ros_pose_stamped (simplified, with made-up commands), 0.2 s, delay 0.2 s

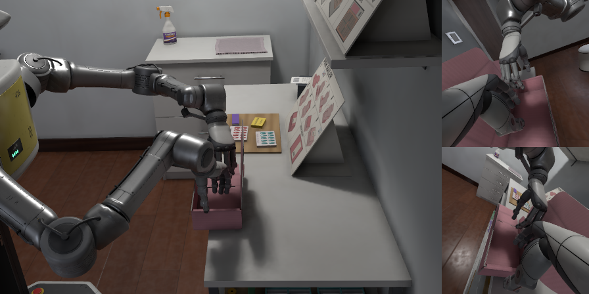R 664 -78 894, 0 0 -100, 33 94 0, 74, tips 11 6 134, 25 96 135, 6 96 135, -11 97 131. L 673 49 897, -8 -19 -98, -44 89 -13, 30, tips 15 -28 134, 25 -74 135, 6 -74 135, -11 -74 131. Base. Camera 786 -1175 1659, -7 87 -48, 100 5 -5
right_pose: {position: {x: 0.6641, y: -0.0782, z: 0.8942}, orientation: {x: -0.168, y: -0.986, z: -0.002, w: 0.001}}
right_gripper: {position: 0.0737}
right_thumb: {thumb_x: 0.0113, thumb_y: 0.0063, thumb_z: 0.1342}
right_index: {index_x: 0.0248, index_y: 0.0960, index_z: 0.1354}
right_middle: {middle_x: 0.0064, middle_y: 0.0964, middle_z: 0.1351}
right_ring: {ring_x: -0.0111, ring_y: 0.0967, ring_z: 0.1314}
left_pose: {position: {x: 0.6733, y: 0.0488, z: 0.8969}, orientation: {x: 0.220, y: -0.970, z: 0.083, w: 0.060}}
left_gripper: {position: 0.0299}
left_thumb: {thumb_x: 0.0148, thumb_y: -0.0278, thumb_z: 0.1341}
left_index: {index_x: 0.0247, index_y: -0.0735, index_z: 0.1353}
left_middle: {middle_x: 0.0063, middle_y: -0.0742, middle_z: 0.1349}
left_ring: {ring_x: -0.0110, ring_y: -0.0744, ring_z: 0.1314}
base: {forward: 0.0000, left: 0.0000, turn_left: 0.000}

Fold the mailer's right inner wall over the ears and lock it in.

right_pose: {position: {x: 0.6642, y: -0.0510, z: 0.8829}, orientation: {x: -0.243, y: -0.970, z: -0.004, w: 0.000}}
right_gripper: {position: 0.0736}
right_thumb: {thumb_x: 0.0117, thumb_y: 0.0060, thumb_z: 0.1342}
right_index: {index_x: 0.0248, index_y: 0.0962, index_z: 0.1354}
right_middle: {middle_x: 0.0065, middle_y: 0.0962, middle_z: 0.1351}
right_ring: {ring_x: -0.0110, ring_y: 0.0969, ring_z: 0.1314}
left_pose: {position: {x: 0.6630, y: 0.0814, z: 0.9042}, orientation: {x: 0.348, y: -0.919, z: 0.147, w: 0.109}}
left_gripper: {position: 0.0300}
left_thumb: {thumb_x: 0.0150, thumb_y: -0.0281, thumb_z: 0.1340}
left_index: {index_x: 0.0246, index_y: -0.0741, index_z: 0.1353}
left_middle: {middle_x: 0.0063, middle_y: -0.0741, middle_z: 0.1349}
left_ring: {ring_x: -0.0110, ring_y: -0.0743, ring_z: 0.1315}
base: {forward: 0.0000, left: -0.0001, turn_left: 0.000}
